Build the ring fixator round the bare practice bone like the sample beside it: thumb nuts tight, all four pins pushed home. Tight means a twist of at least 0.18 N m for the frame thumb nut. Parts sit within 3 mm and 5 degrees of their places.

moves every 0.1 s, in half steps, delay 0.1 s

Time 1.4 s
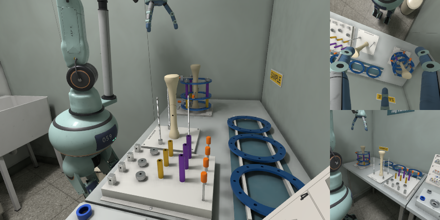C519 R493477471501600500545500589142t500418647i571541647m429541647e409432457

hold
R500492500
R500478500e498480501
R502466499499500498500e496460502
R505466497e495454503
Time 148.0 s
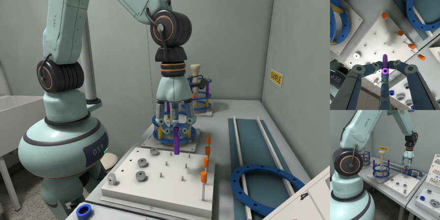C519 R502549365500600499493499400011t500487646i513507646m489507646e441435400

R479444581502508499500
R479444583503510501500
R479442583501510502500
R480442580501510502500
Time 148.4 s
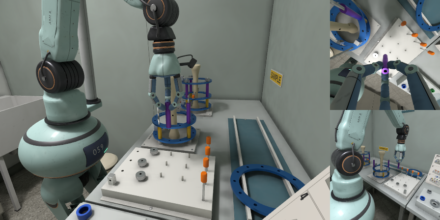C519 R497536383501600499486499401011t500487646i512507646m489507646e428429410

R480442580503512501500
R480444580502514499500
R480450580502514499500
R481462573501514502500
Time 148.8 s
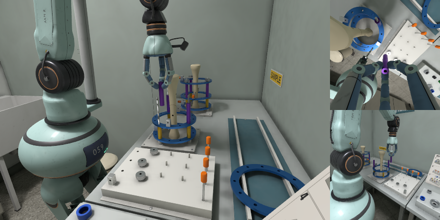C519 R493524400501600499477500403011t500487646i512507646m489507646e415425417

R483474561501512502500
R488488541503508501500
R492496526
R497500512
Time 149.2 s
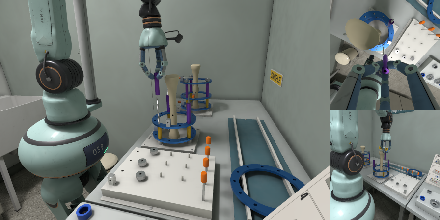C519 R490521410501600500471500404011t500487646i512507646m489507646e410425418

hold
hold
R500500500500502500500
hold
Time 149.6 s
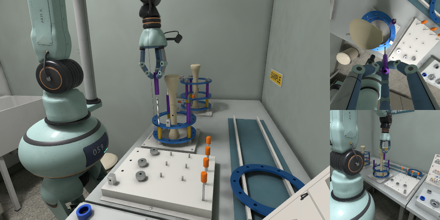C519 R490521411501600500470500405011t500487646i512507646m489507646e410425418

hold
hold
R499504498
R499508498
R498510501
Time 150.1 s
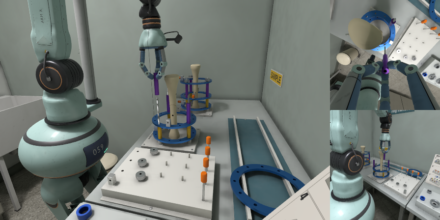C519 R489522411501600500470500405011t500487646i512507646m489507646e410425418

R498512501502500499500
R500512500
R500512500
R500510500
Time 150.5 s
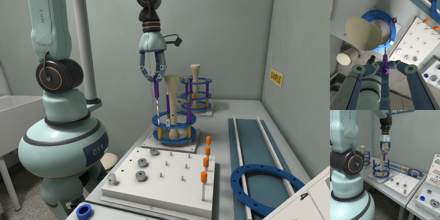C519 R489524411501600501470501405011t500487646i512507646m489507646e411425418

R500508500
hold
hold
R500502500
R500510500
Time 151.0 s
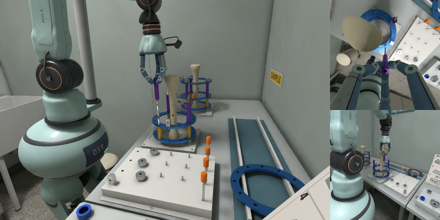C519 R489525411501600501470501405011t500487646i512507646m489507646e411425418

R500524500504500498500
R499546498514500496500
R498566496523500493500
R499574494529500491500t500506497i494496497
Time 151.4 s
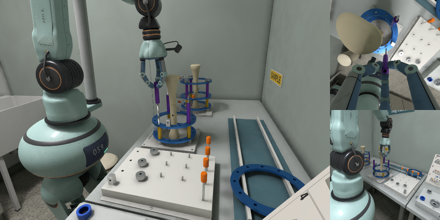C519 R489533411503600508470508405011t500487646i512507646m489507646e416425417

R501568493526500490500
R501558497515500495500
R500544500505500497500
R500530500
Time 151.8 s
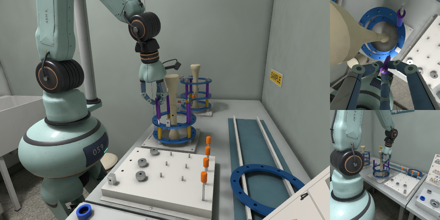C519 R490547411507597523471524407011t500486646i512506645m489506646e424427413

R500522500
hold
R500502500
hold
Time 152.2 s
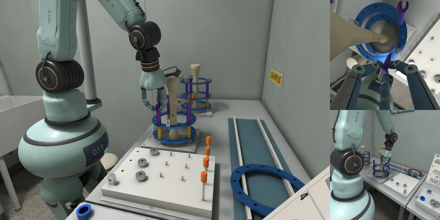C519 R490551411508597523471524407011t500486646i512506645m489506646e426428413

hold
Rt500504498i497498498m503498498
Rt500501500i499500500m501500500
Rt500498500i502501500m498501500
Rt500496500i504502500m496502500
Rt500493499i506504500m494504500
Rm494504501
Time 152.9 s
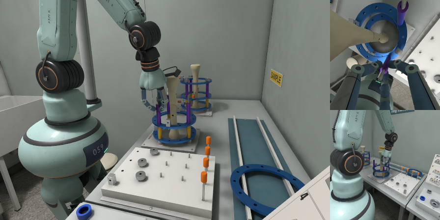C519 R490551411508597523471524407017t500483647i515508646m486508646e426428413

Rt500496500i503502501
Ri501501501
R499494498
R498482496
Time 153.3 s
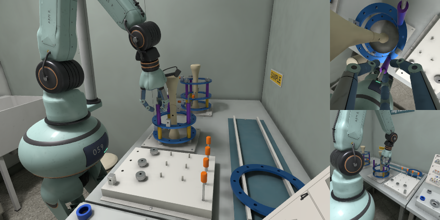C519 R489550411508597523471524407028t500478646i519511646m481511647e426428413

R499476494t500488500i510506500m489506500
R499476494t500476500i521512500m479512500
R504482485500494500500t500467500i529517500m471517500
R510486471498486496500t500476500
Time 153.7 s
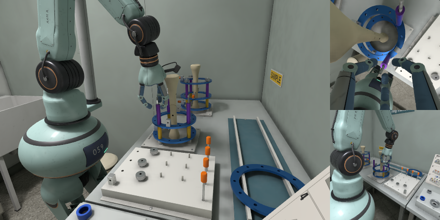C519 R489546409508597523471524407058t500462647i532518647m468518647e423427413

R525490450496474495500
R543492431494464492500
R559500423493458490500
R570506423493454490500
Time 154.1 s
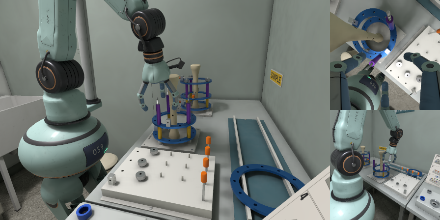C519 R496544397508597522493522403097t500443647i549528647m451529647e430430409

R574512427491454491500
R575516429490456489500
R575522434490456489500
R577526435489456492500
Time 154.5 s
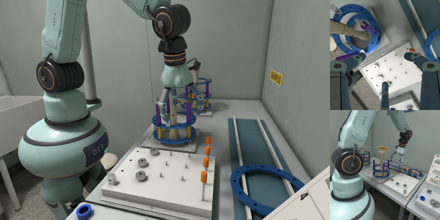C519 R512546381507598519528516405098t500443647i549528647m451529647e445438400

R579530438489456492500
R578534441489458490500
R576538442488458493500
R575540443486458493500
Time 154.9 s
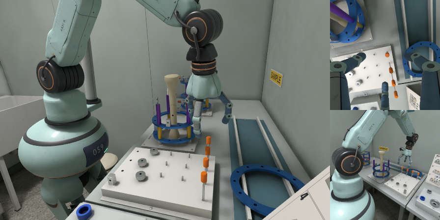C519 R529553367508599513558507419098t500443647i549528647m451529647e459450392

R575544444486456493500
R574548445486458493500
R570552447487460495500
R568554448485460496500
